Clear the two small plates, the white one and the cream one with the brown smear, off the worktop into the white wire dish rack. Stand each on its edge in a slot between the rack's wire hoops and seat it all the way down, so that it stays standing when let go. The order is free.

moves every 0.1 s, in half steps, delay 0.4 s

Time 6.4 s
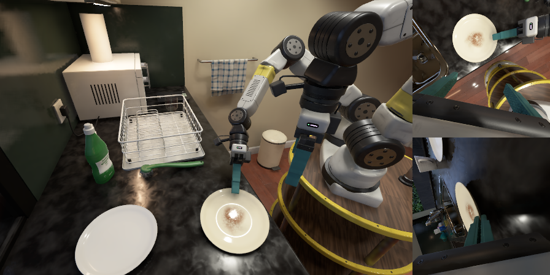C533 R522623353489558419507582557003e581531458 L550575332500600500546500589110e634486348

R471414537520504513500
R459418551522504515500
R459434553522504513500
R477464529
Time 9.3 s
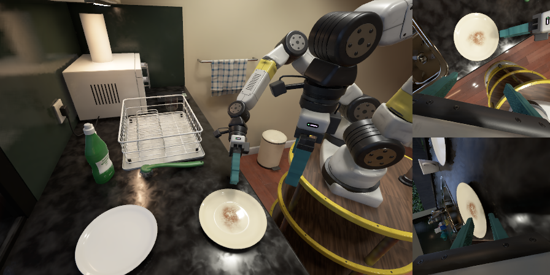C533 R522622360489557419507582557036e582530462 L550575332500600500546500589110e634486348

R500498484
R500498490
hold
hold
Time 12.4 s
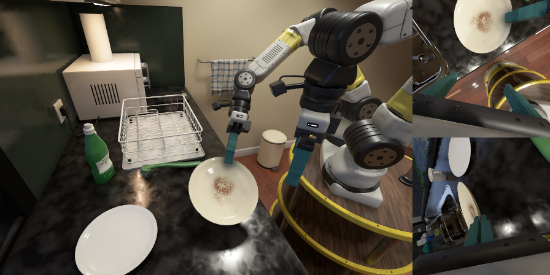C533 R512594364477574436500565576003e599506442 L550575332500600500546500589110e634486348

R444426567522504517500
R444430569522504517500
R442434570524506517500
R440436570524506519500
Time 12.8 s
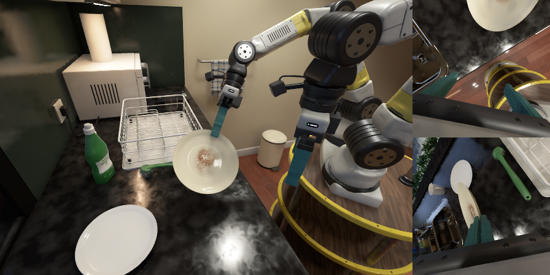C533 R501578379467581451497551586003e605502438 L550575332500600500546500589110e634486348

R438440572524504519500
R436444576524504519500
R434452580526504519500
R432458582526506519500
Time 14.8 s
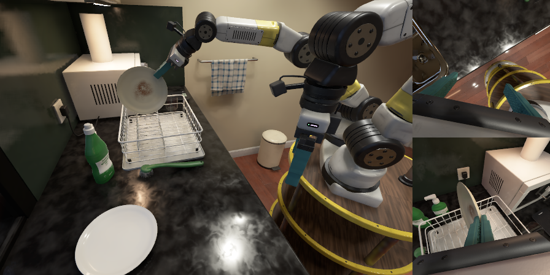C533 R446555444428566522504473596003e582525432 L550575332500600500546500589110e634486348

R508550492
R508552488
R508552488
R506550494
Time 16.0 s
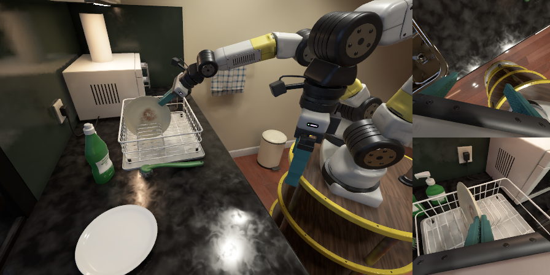C533 R448584441427566519503475597003e584523428 L550575332500600500546500589110e634486348

R502502500500500500532
hold
hold
hold
hold
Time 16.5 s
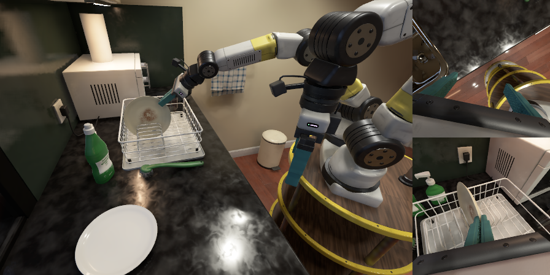C533 R448584441427566520503474597003e584522428 L550575332500600500546500589110e634486348

hold
hold
R504498502
hold
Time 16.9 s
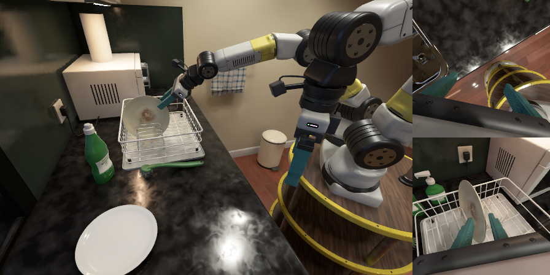C533 R448585441427566520503474597035e584523427 L550575332500600500546500589110e634486348

hold
R516486498 L476508505494502504460
R532474495 L446518511486502510460
R550462495500500498500 L422528516480504513460
R566456500498502498500 L408534515476504515500
R580460514496504494500 L397536517474506517460
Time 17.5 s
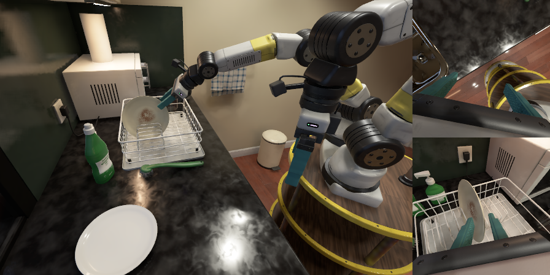C533 R448585441427566520503474597035e585521427 L549575332500600500547500589110e632485348

R589472530496506490500 L395534519471506519462
R595482545494508490500e562448518 L395534521471506519500
R597486547494508490500 L395534521473506519500
R595488547494508488500 L393534519473506519500
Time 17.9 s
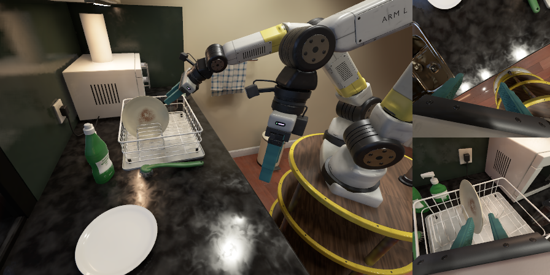C533 R460577440428567519503476597035e597509427 L531582336491598484548518586063e618485352

R595488547494508488500 L393532519473506519500
R595488549494508488500 L395532521471506519500
R597488549494508488500 L397532519471506519500
R597488549494508488500 L398536515471506519500
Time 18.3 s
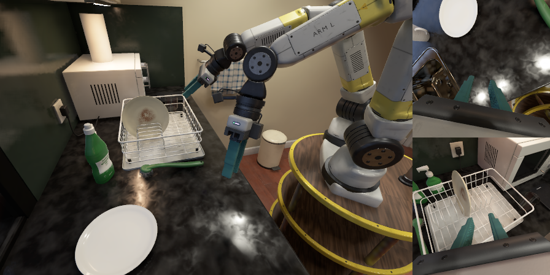C533 R480573449434572520507479598035e612497432 L507590340477591466548541577036e599488359

R593488547494506488500 L398540509471506521500
R575490538494506490500 L404546503473506519500
R555492528496506492500 L416550494474506517500
R532496515 L438546484478506515500
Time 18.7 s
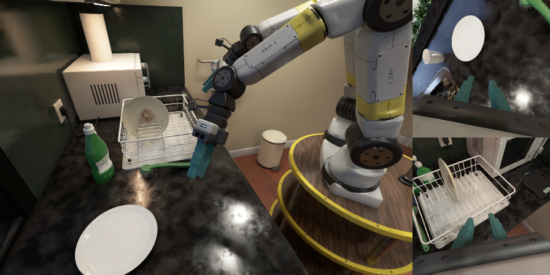C533 R500571459441578520511483598035e627490439 L484598345465579449544562565036e578496371

L462538483486506512500
R504500500500500498500 L484520488492504508500
hold
hold
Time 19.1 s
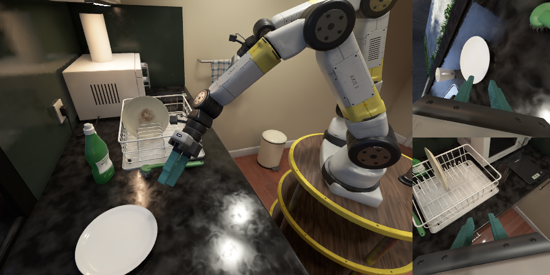C533 R514569465446582520514486598035e636487443 L465609345454563437538578550036e561509384

hold
R502498500
hold
L504496498
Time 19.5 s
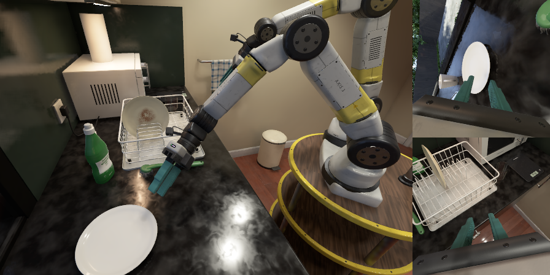C533 R515569466447583520514486598035e635487443 L461613343450557435535582545036e559512386

hold
hold
hold
L500506496
L494514490
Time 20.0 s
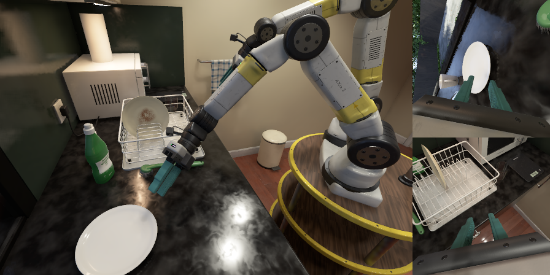C533 R515569466447583520514486598035e635487443 L461613343450557435535582545036e559512386

L490524484
L486532482
L487536480
L485534480
L485524478
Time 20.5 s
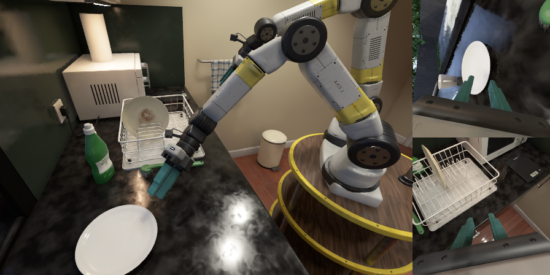C533 R515569466447583520514486598035e635487443 L460616341450557435535582545036e557515386

L485510474
L487500478
L488498482
L492498486
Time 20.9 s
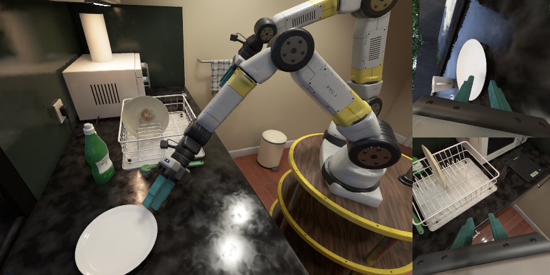C533 R515569466447583520514486598035e635487443 L456624336450557435535582545036e551521386

L496498492
L498496496
hold
hold
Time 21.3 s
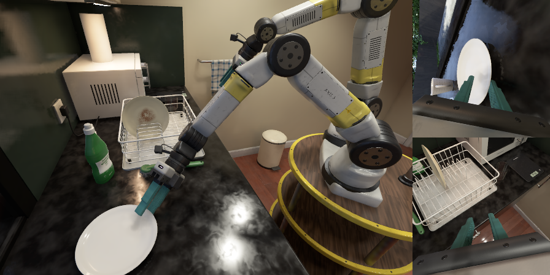C533 R515569466447583520514486598035e635487443 L452624332450557435535582545036e549523384

hold
hold
hold
L504496502
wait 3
L502496500500498500464
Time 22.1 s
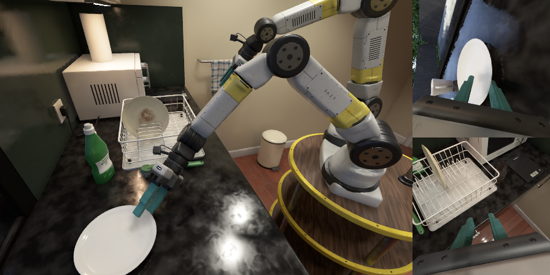C533 R515569466447583520514486598035e635487443 L452624331450557435535582545036e549523384

hold
L502498500500500500500
hold
L504498500
hold
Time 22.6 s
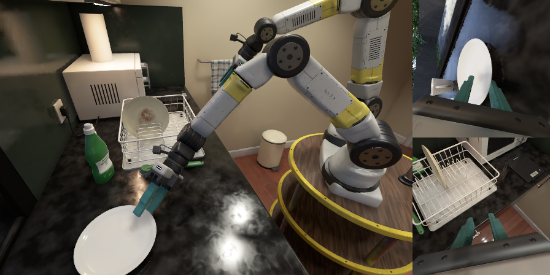C533 R515569466447583520514486598035e635487443 L452624331450557435535582546036e549523384

hold
hold
L502478502504498502500
L502458502508498502500
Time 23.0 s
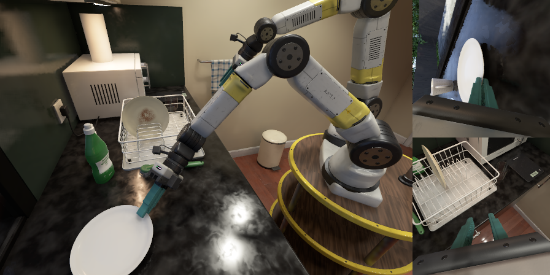C533 R515569466447583520514486598035e635487443 L452624331450557435535582545003e549523384

L504436506512496502500
L504418510516494504500
L507408526520494505500
L513408538522494505500
L517412554526492507500
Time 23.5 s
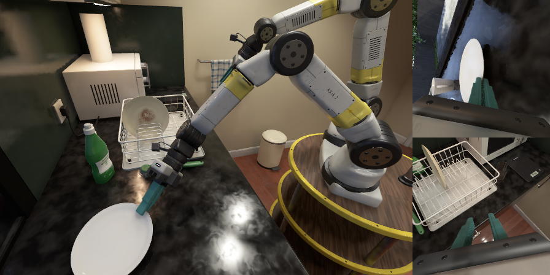C533 R515569466447583520514486598035e635487443 L452619331451561437535579550003e553517379

L520416565528492507500
L522416571528492507500
L522416571526492507500
L522418571528492507500
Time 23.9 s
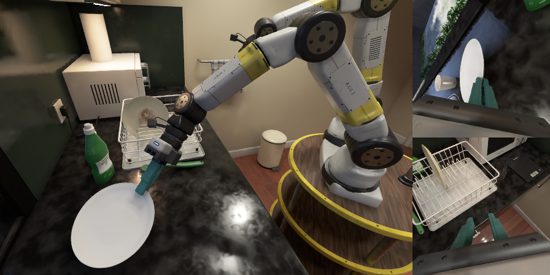C533 R515569466447583520514486598035e635487443 L454600338453570446530570565003e564506371

L520418571528492507500
L518420573528490507500
L516422578530490507500
L510424582532490507500
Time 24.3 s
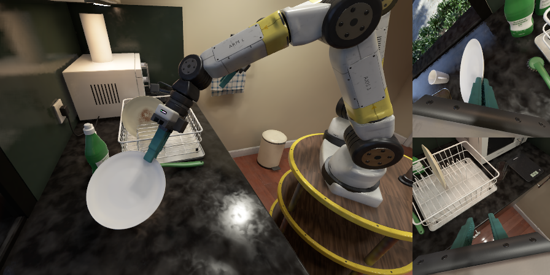C533 R515569466447583520514486598035e635487443 L459583353454579460524555580003e574498368

L506426584532490507500
L498434590532490507500
L489442592534490507500
L479452593534490507500
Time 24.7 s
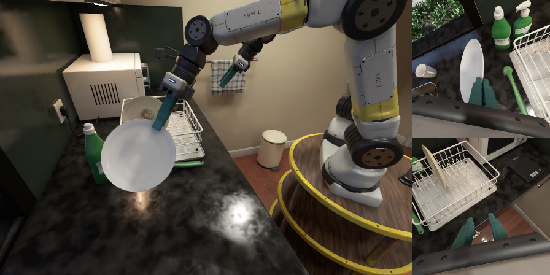C533 R515569466447583520514486598035e635487443 L463566369454586476516534593003e580495367

L471460595532490509500
L465472597532490509500
L461482595534490507500
R504498500 L464494591534490507500
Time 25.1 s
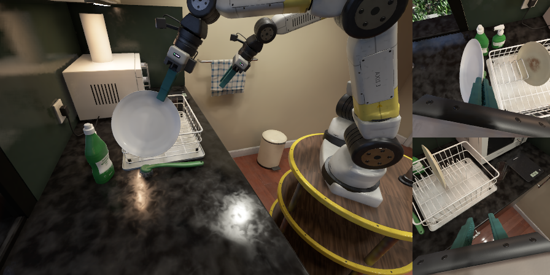C533 R515569466447583520514486598035e635487443 L461553389453588495508509599003e578496369

L470504583534490507500
L482512562528492507500
L493518538518494504500
L500512516508496504500
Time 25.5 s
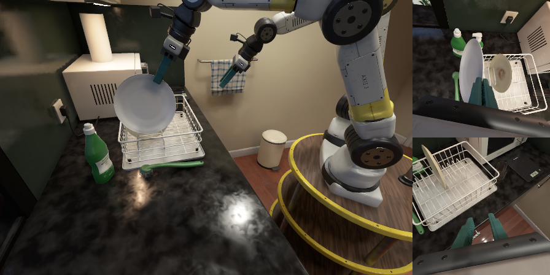C533 R515569466447583520514486598035e635487443 L454549410450585514500484599003e571500373

hold
hold
hold
L500514500
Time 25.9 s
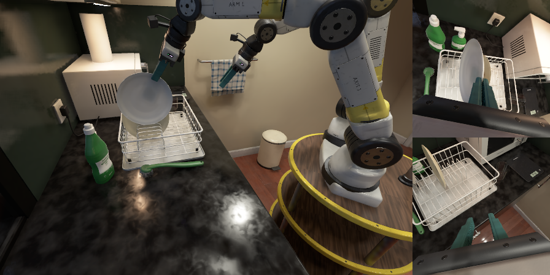C533 R515569466447583520514486598035e635487443 L450552422446580526495466594003e570501374

L500532500498502500500
L502542498496502500500
L504544494
L506550490
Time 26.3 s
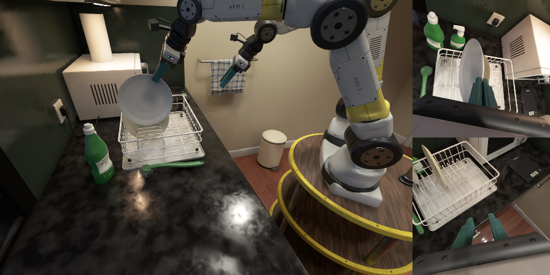C533 R515569466447583520514486598035e635487443 L450554422446580526495466594003e570501374

L508552488
L508552490
L506550492
L506542494
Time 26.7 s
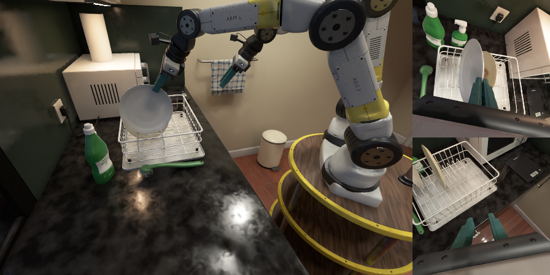C533 R515569466447583520514486598035e635487443 L449565421446580525496468595003e569502373

L506532496
L504522498
L504514500
L502504500
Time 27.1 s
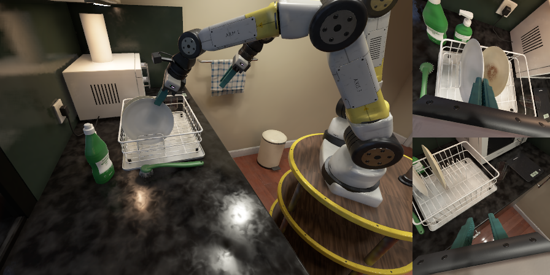C533 R515569466447583520514486598035e635487443 L450577419446581525496468595003e568502372

hold
hold
L502502500500500500533
hold
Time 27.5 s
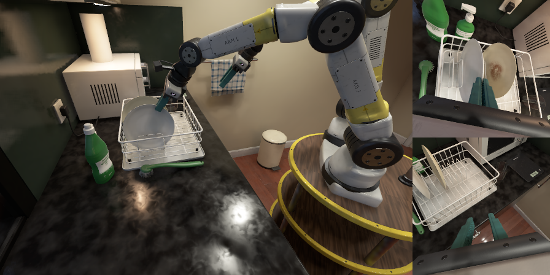C533 R515569466447583520514486598035e635487443 L450580419446580525496467594003e568503372

hold
hold
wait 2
L504498500
hold
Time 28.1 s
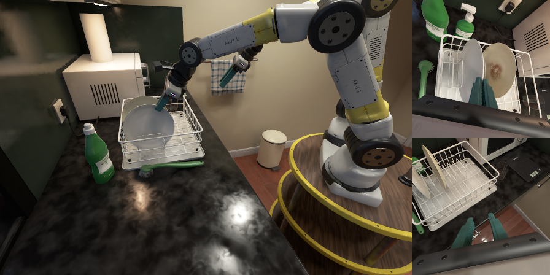C533 R515569466447583520514486598035e635487443 L450580419446580525496467594020e567503372

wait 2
L514482496e504496492
L524464491
L534444485
L538428485
L534418487
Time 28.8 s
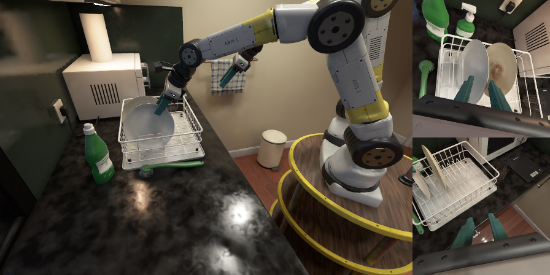C533 R515569466447583520514486598035e635487443 L451580418446580525496467594036e568502371

L526418491
L518432494
L512452496
L506474498
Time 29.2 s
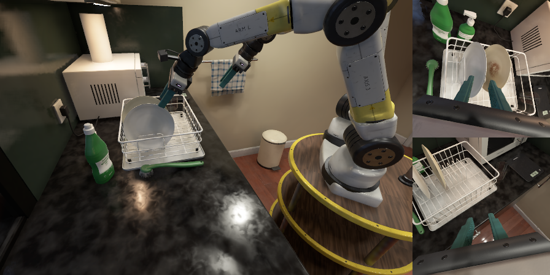C533 R515569466447583520514486598035e635487443 L457567415446580525496467594036e577496368

hold
hold
hold
hold
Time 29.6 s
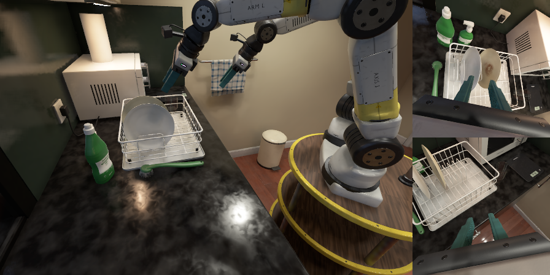C533 R515569466447583520514486598035e635487443 L460555414446580525496467594036e581494367

hold
hold
hold
hold
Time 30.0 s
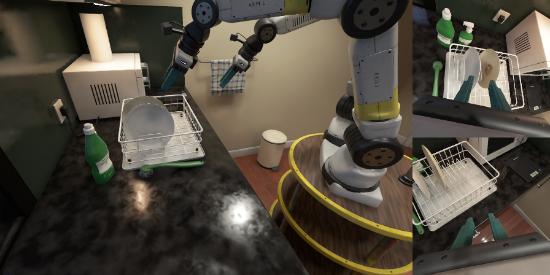C533 R515569466447583520514486598035e635487443 L460554414446580525496467594036e580495367

hold
hold
hold
hold
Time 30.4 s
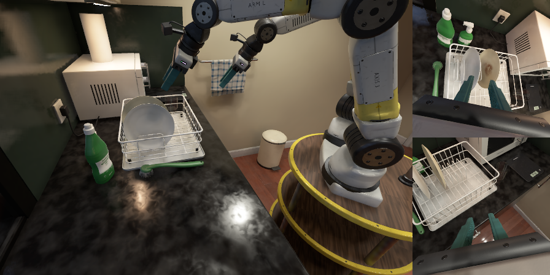C533 R515569466447583520514486598035e635487443 L460554414446580525496467594036e580495367

done
